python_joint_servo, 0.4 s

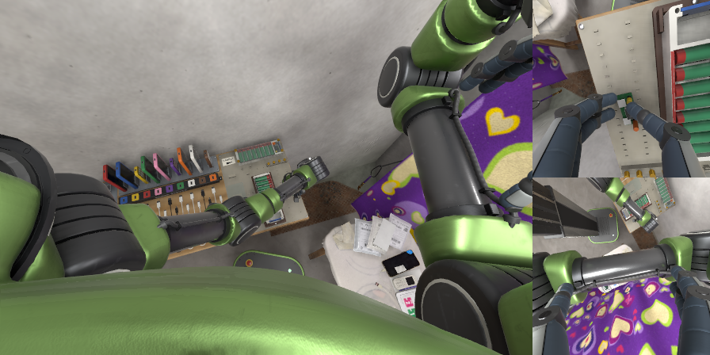R joints -3 76 130 -2 114 2, 271 -208 1622, 0 0 -100, 100 0 0, 126, tips 0 -75 146, 12 74 147, -12 74 147. L joints -41 21 56 -24 -105 -41, 447 -46 894, 1 -5 -100, -16 99 -5, 13, tips 0 16 145, 12 -14 146, -12 -15 146. Torso joints 832. Base. Head 10 66. Camera 94 9 1814, 40 7 -91, 17 -99 0
right.servo_j([-0.056, 1.332, 2.262, -0.039, 1.992, 0.027])
right.gripper.move(0.126)
right.move_thumb(0.000, -0.075, 0.146)
right.move_index(0.012, 0.074, 0.147)
right.move_middle(-0.012, 0.074, 0.147)
left.servo_j([-0.713, 0.367, 0.974, -0.413, -1.837, -0.708])
left.gripper.move(0.013)
left.move_thumb(0.000, 0.016, 0.145)
left.move_index(0.012, -0.014, 0.146)
left.move_middle(-0.012, -0.015, 0.146)
torso.move(0.832)
base.move(0.000, 0.000, 0.000)
head.move(0.170, 1.149)

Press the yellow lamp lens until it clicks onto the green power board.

left.servo_j([-0.713, 0.371, 0.976, -0.398, -1.835, -0.696])
left.move_thumb(0.000, 0.016, 0.146)
left.move_middle(-0.012, -0.015, 0.147)
head.move(0.168, 1.147)
